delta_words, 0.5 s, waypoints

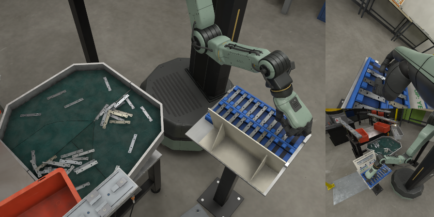R 423 907 554, 1 100 -2, 64 -2 -77, 9, tips 23 36 130, 24 73 130, 8 54 76, -14 52 68. Base. Camera 1010, -1 81 58, 100 1 0

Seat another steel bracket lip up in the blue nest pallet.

R left 90 up 24 away 47 tipaway 1 cw 1 close 3t499503499i499501501m500499513r500496511 B500500500
